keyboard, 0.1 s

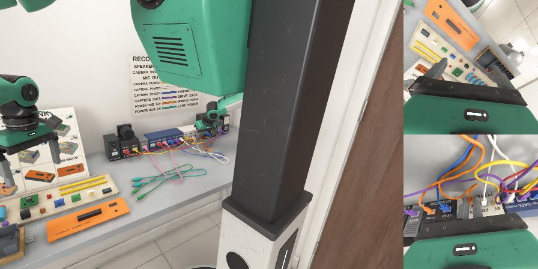R 14 498 1163, -29 87 40, -81 0 -58, 10. L -423 335 507, 0 100 0, -36 0 -93, 110. Base. Camera 548, 2 39 92, 100 -5 0

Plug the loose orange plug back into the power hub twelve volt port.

R> a2 w3 x10
